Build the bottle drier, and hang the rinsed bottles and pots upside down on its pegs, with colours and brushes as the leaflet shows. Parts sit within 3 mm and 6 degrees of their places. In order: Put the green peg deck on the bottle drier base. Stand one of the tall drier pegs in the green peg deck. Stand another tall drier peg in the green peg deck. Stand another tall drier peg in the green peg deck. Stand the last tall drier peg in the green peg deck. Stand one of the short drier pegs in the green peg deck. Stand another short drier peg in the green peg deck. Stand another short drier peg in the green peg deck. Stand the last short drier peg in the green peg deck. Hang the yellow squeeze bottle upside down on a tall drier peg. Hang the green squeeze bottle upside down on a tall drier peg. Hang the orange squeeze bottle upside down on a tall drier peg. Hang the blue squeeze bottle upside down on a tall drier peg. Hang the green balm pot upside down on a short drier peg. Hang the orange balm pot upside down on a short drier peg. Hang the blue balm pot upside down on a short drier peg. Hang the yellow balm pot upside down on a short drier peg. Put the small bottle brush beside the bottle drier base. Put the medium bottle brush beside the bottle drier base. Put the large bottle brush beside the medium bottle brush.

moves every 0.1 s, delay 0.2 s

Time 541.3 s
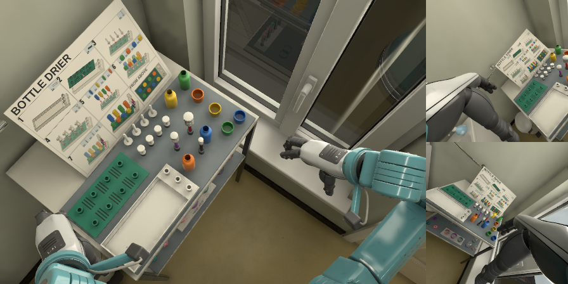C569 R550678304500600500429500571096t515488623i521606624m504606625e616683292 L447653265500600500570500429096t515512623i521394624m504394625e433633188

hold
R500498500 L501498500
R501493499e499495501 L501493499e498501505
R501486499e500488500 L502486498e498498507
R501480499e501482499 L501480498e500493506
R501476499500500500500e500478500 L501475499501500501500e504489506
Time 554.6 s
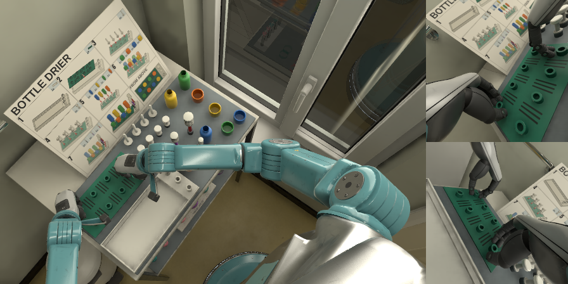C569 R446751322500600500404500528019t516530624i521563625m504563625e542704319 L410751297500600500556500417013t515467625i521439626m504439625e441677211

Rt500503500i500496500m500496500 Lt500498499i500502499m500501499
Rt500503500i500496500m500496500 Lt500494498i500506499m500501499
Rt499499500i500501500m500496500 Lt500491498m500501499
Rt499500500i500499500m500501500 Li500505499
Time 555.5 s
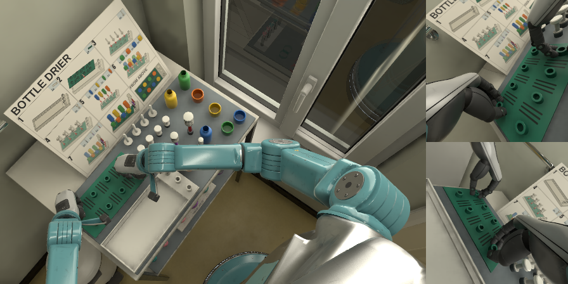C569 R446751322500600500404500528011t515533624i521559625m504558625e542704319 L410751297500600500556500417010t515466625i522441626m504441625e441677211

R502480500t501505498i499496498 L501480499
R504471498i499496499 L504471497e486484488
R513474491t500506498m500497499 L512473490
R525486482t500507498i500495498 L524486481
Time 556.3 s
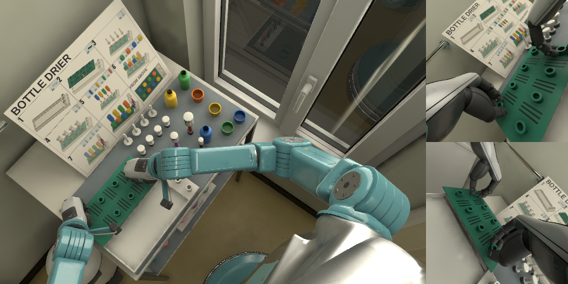C569 R457739314500600500404500528010t515533624i521559625m504558625e549706321 L421739289500600500556500417010t515465625i522440626m504441625e434673199

R533503476 L533503475500499500500e499505481
R528505480 L528506479i499507497
R519509487 L519509486
R509511495 L508511494
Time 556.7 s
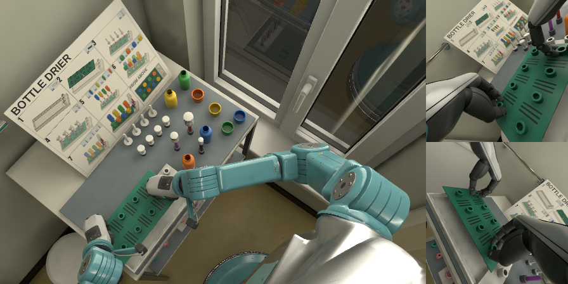C569 R473740303500600500404500528010t515534624i521559625m504558625e564709318 L437740278499600501556501417010t515465624i521441626m504441625e433676187

R502509499e503499502 L501509499t501492498i499506498
L499505500t501493498i500505498
Li500506498
Lt501491498
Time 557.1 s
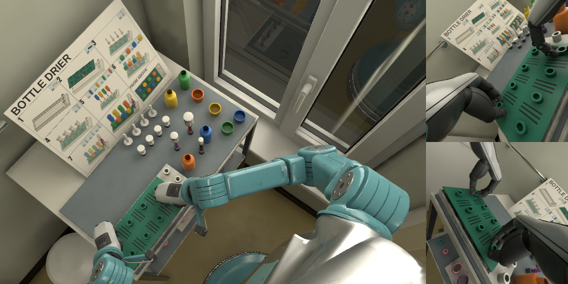C569 R475744301500600500404500528010t515534624i521559625m504558625e566710317 L439743276500600501556501417010t515465624i521440625m504441625e434678186

Lt501491497i499507498
hold
hold
R500505500 L500504500
R500509500501500501500 L499508500
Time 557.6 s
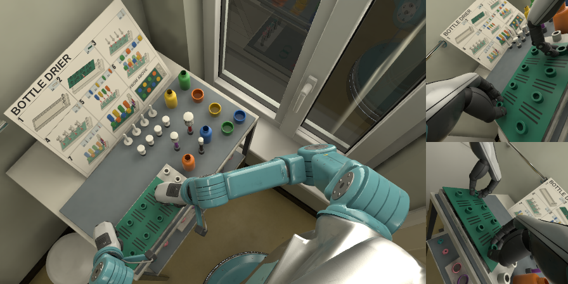C569 R475744301500600500404500528010t515534624i521559625m504558625e566709318 L439744276500600500556500417010t516465624i521440625m504441625e434678186

R500510500 L500510500
R500508500 L500508500
R500505500 L500505500
R500502500 Lt501493498i499506498
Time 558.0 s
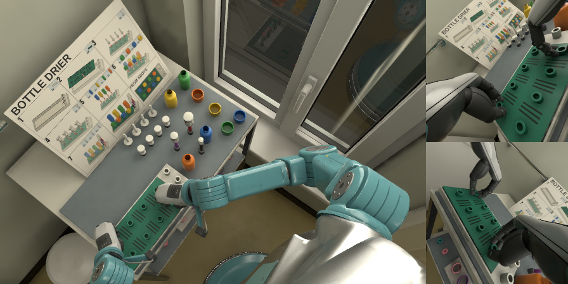C569 R475746301499600501404499527010t515534624i521559625m504558625e567710317 L439746276500600500556500417010t515465624i521441625m504441625e435680186

Lt501494499i499505499
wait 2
Li500505498
hold
Rt500504499i500497499m500498499 Lt500497499i500502499m500501499
R500501500500501500500t501500500i500499500m500499500 L500501500500501500500t500501500i499500500m500501500
Rt500499500i500501500m500501500 Li499499500m500499500
Rt500498500i500502500m500502500 Lt500502500i500498500m500498500
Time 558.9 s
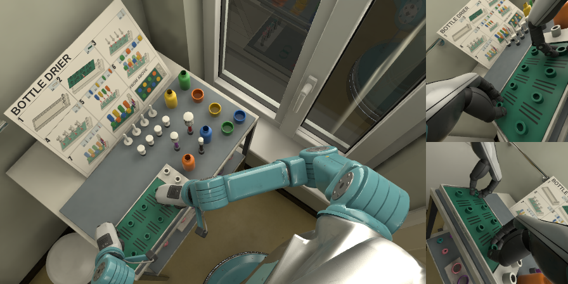C569 R475748301499600501404499528010t515533624i521559625m504558625e567710316 L439747276500600500556500417011t515466625i521440626m504441625e435680187

Rt500498500i500503500m500503500 Lt500502500i500498500m500497500
R500500500t500497500i500503500m500503500 Lt500504500i500497500m500497500
R500496500t500490500i500510500m500510500 L500496499t500510500i500491500m500492500
R500489500500499500500t500486500i500513500m500511500 L500489499t500511500i500490500
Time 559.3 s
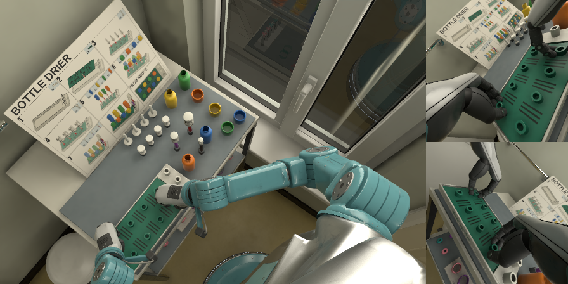C569 R475748301499600501404499528015t515531624i521562625m504561625e567710316 L439748276500600500555500417015t515468624i521438626m504438625e435680186

R497480504t500492500i500509500 L499481500500503500500t500507500i500494500
R493473510500499500500t500498500i500503500 L497475499500508500500t500501500i500499500
R484474520500498500500 L491477493500513500500e488476487
R475482531 L482486486500517500500i500501500
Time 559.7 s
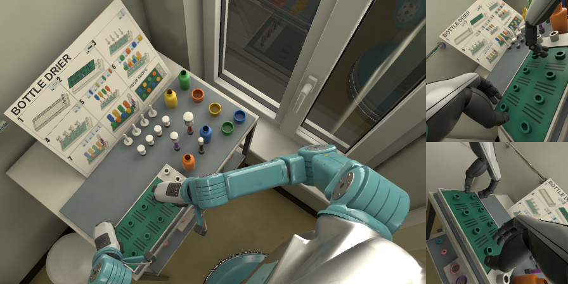C569 R474742302499600501404499527037t515520624i521573625m504571625e566710318 L438742276500600500553500415032t515477624i521429626m504431625e434678186

R470490539500498499500 L476494480500519500500i500501500
R468492542 L474497478500519499500
R468492542500498500500 L473497478499518499500
R468491541 L473497478499518500500
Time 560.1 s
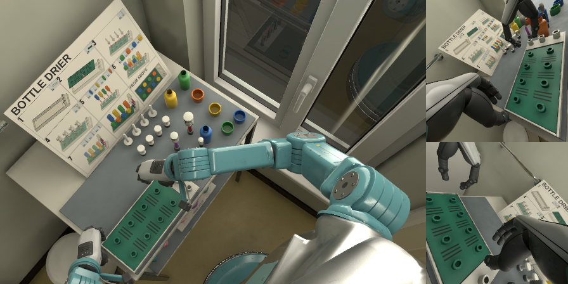C569 R464735316500600501403500525036t515521624i521572625m504572625e558705324 L431737270500600500530500405030t515476625i521430626m504431625e430669178

R468492542500499501500 L473497478500518500500
R468492542500499501500 L473497478500518500500
R469494540500498501500 L477497482500516500500
R472499536 L484498487500512500500
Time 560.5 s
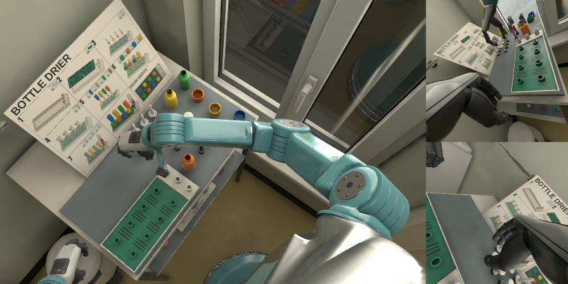C569 R448731336500600500403500523036t515521624i521572625m504572625e543697330 L418735259500600500502500400030t515476625i521431626m504431625e427659170

R479512528500498500500 L492499492500508499500
R487528516 L497499496
R494538507501499500500 L499500499
R499539502
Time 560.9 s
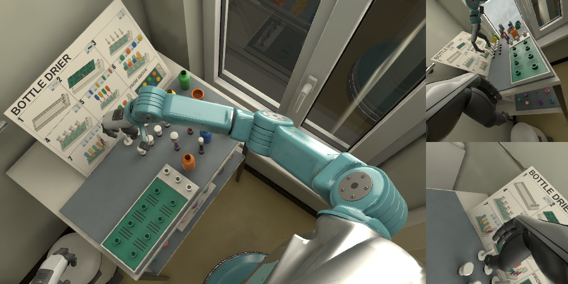C569 R439736348500600499402501520036t515521624i521572625m504572625e533692330 L413735255500600500489500401030t515476625i521431626m504431625e428660168

R501531500
R501521499
R500512499
hold
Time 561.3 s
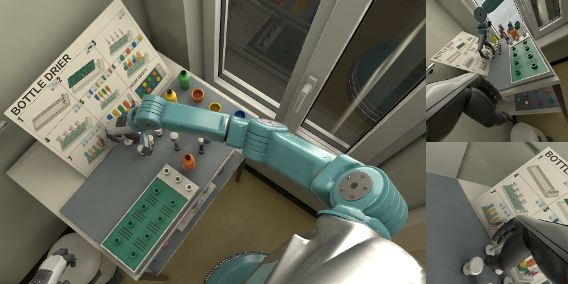C569 R439748348500600500402500519036t515521624i521572625m504572625e532694327 L413735255500600500489500401030t515476625i521431626m504431625e428660168

hold
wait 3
Rt500504500i500495500m500495500
hold
Ri500495500m500495500
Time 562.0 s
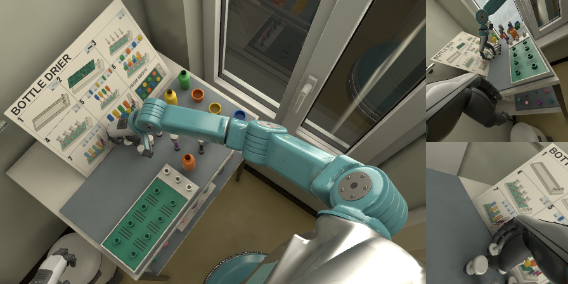C569 R439750348500600500402500520036t515522624i521572625m504572625e532694326 L413735255500600500489500401030t515476625i521431626m504431625e428660168

Rt500503500i500495500m500495500
Ri500495500m500495500
Rt500503500i500495500m500495500
Rt500503500i500495500m500495500
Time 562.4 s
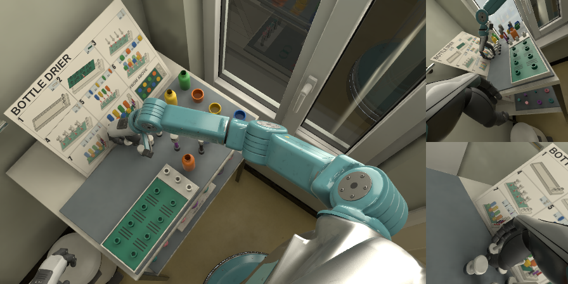C569 R439750348500600500402500520024t515526624i521565625m504565625e532694326 L413735255500600500489500401030t515476625i521431626m504431625e428660168

Rt500499500i500495500m501500500
Rt500502499i500498499m500499499
Rt500504499
R500497500
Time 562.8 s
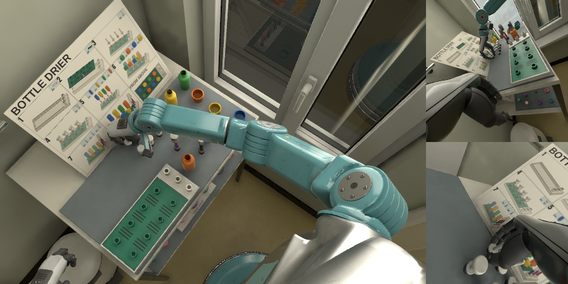C569 R439750348500600500402500520021t515526624i522561626m504562626e532694326 L413735255500600500489500401030t515476625i521431626m504431625e428660168

R500490500
R500480499i499498500
R500471496
R500472485
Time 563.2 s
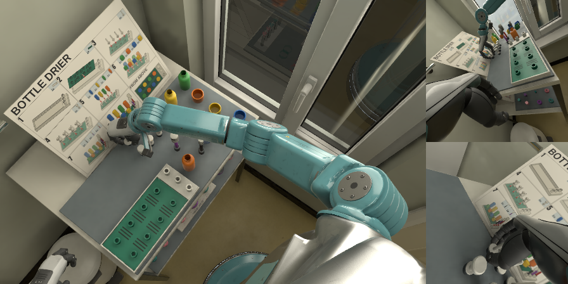C569 R439748348500600500402500520020t515527624i522562625m504562625e532694326 L413735255500600500489500401030t515476625i521431626m504431625e428660168

R500483467500501500500
R499493453
R499496448500501500500
R499496449500501500500
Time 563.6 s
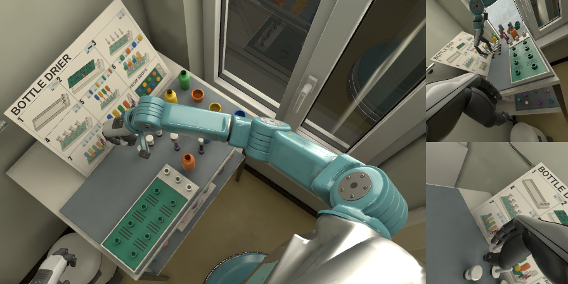C569 R439738338500600500402500520020t515527624i521562626m504562625e534696326 L413735255500600500489500401030t515476625i521431626m504431625e428660168

R499496448499502500500e496510484
R500496448
R500495449500501500500
R499496449500501499500
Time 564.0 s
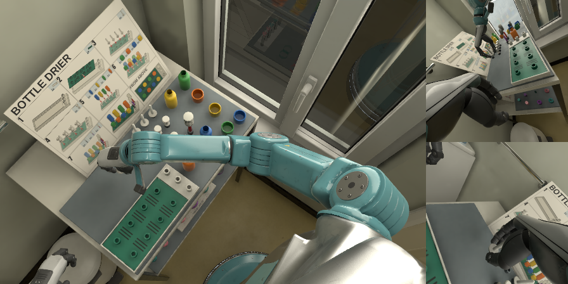C569 R438737319500600500402500522020t515527624i521562626m504562625e534700320 L413735255500600500489500401030t515476625i521431626m504431625e428660168

R499496449500501499500
R499496448500501500500
R500496449500501500500
R500501454
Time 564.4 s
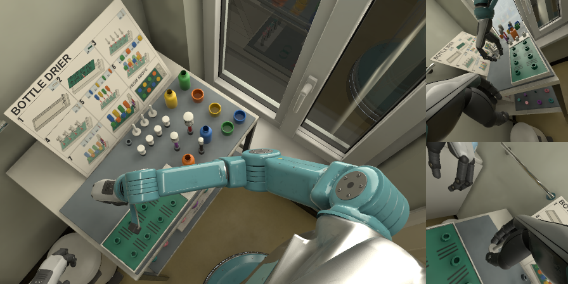C569 R438735298500600500403500524020t515527624i521562626m504562625e530704311 L413735255500600500489500401030t515476625i521431626m504431625e428660168

R499510463500501500500
R499516475
R500517488
R500513498
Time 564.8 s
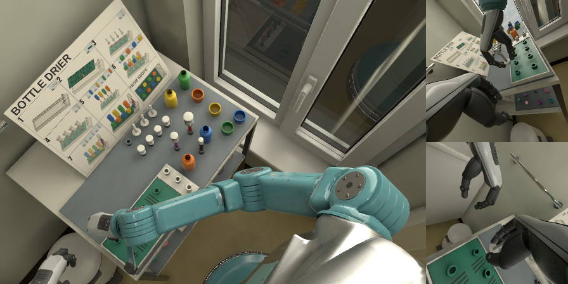C569 R438735279500600500403500525020t515527624i521562626m504562625e527706300 L413735255500600500489500401030t515476625i521431626m504431625e428660168

R500507501
hold
hold
R501500500
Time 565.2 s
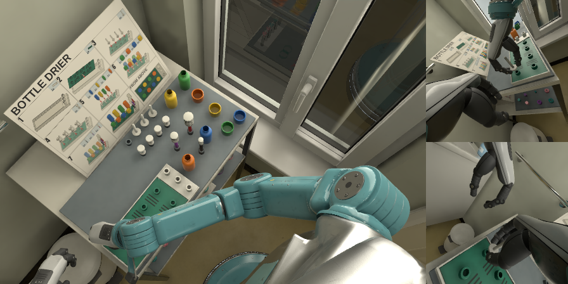C569 R438741276500600500403500526020t515527624i521562626m504562625e527707298 L413735255500600500489500401030t515476625i521431626m504431625e428660168

hold
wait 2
R499503499
R499505499
R500505499
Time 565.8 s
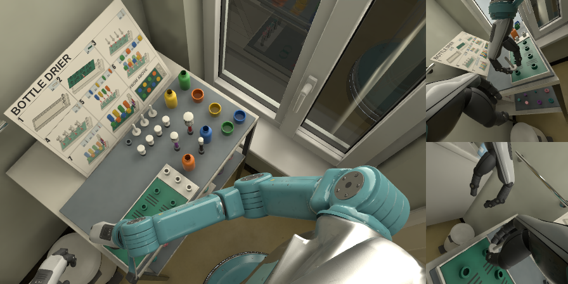C569 R438741276500600500403500526020t515527624i521562626m504562625e528707298 L413735255500600500489500401030t515476625i521431626m504431625e428660168

R500504500
R500505500
R500506500
hold
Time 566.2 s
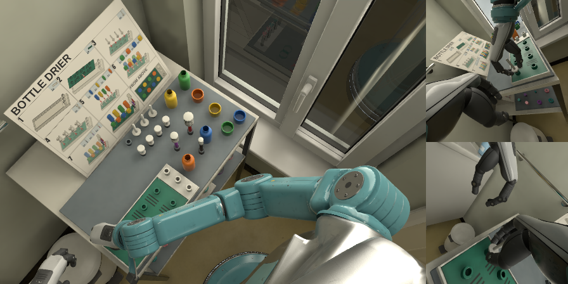C569 R438743276500600500403500526020t515527624i521562626m504562625e528708298 L413735255500600500489500401030t515476625i521431626m504431625e428660168

hold
hold
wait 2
R500502500499501500500
R500504500498501500500
